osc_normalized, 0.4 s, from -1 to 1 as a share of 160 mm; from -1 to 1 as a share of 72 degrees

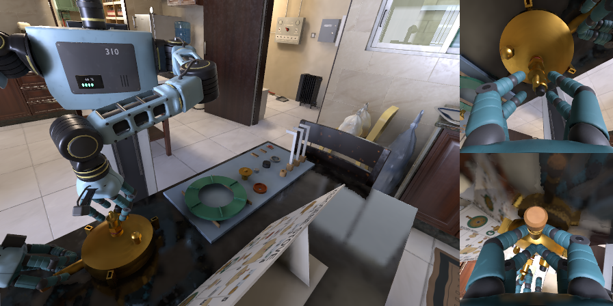R 495 -131 818, -5 78 -63, -88 -33 -34, 15, tips 18 -16 130, 19 14 130, -19 5 131, -19 -5 131. L 445 -16 904, -16 6 -99, -33 -95 -1, 33, tips 19 25 131, 19 -24 131, -19 -24 131, -19 24 131. Base. Camera 892 77 1302, -78 37 -51, 40 92 5

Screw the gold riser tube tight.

[0.000, 0.000, 0.000, 0.000, 0.000, 0.000, 1.00, 0.000, 0.000, 0.000, 0.000, 0.000, 0.000, 0.000, 0.000, 0.000, 0.000, 0.000, 0.000, 0.030, -0.089, 0.002, 0.002, 0.001, 0.691, 0.41, 0.000, 0.000, 0.000, 0.000, 0.000, 0.000, 0.000, 0.000, 0.000, 0.000, 0.000, 0.000, 0.000, 0.000, 0.000]
